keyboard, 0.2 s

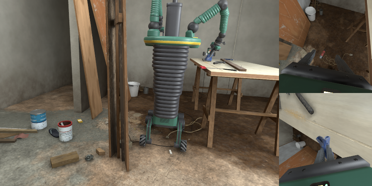R 809 81 2127, -19 85 50, 33 53 -78, 9. L 244 -88 2393, 9 88 46, 98 0 -18, 80. Base. Camera 1017, 1 25 97, 100 -4 0

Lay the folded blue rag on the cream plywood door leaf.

R> d14 f5 s6 i1 e3 j1 x4
